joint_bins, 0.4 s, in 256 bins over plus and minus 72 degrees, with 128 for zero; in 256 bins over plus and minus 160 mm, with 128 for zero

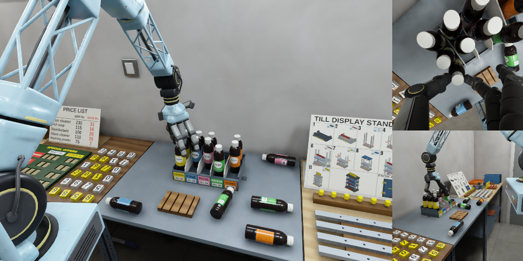R joints 23 38 8 105 -14 40 135, 676 -214 182, -3 -6 -100, -78 -62 7, 24, tips 0 -25 175, 30 95 177, 0 22 178, -30 94 176. Torso joints 606. Base. Camera -228 -406 717, 88 11 -47, 9 -99 -6

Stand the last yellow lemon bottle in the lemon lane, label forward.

131 125 128 125 130 134 124 55 128 123 128 128 135 124 128 133 128 128 135 124 128 128 128 128
